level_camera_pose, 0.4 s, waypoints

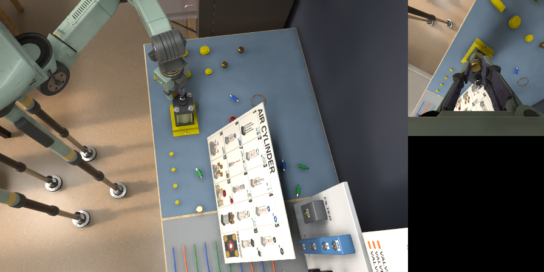R -72 935 467, 0 100 0, 71 0 70, 24. Base. Camera 1938, 2 95 33, 100 -2 0
R482734367500600500571500570024 B500500500

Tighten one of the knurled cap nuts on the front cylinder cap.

R482733367500600500554500584035
